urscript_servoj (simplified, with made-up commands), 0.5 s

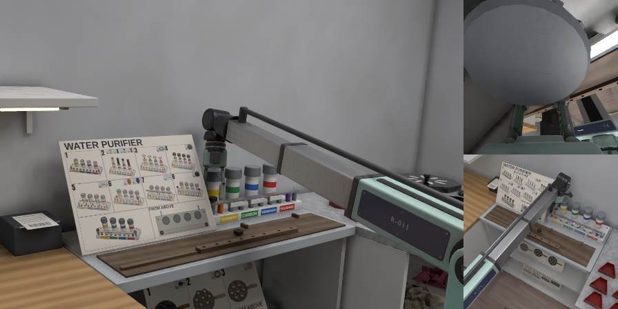R joints 5 98 238 238 9 -112 -145, 924 -47 91, -22 16 -96, -61 -79 0, 34. Torso joints 546. Base. Camera -327 943 495, 75 -64 -17, -64 -77 6
servoj([0.0914, 1.7147, 0.238, 0.238, 0.1550, -1.9464, -2.5366])
rq_move(165)
set_torso([0.546])
set_base([0.000, 0.000, 0.0000])

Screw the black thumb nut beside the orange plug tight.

servoj([0.1121, 1.7160, 0.230, 0.230, 0.2274, -1.8819, -2.1717])
rq_move(255)
set_base([0.000, 0.000, 0.0003])
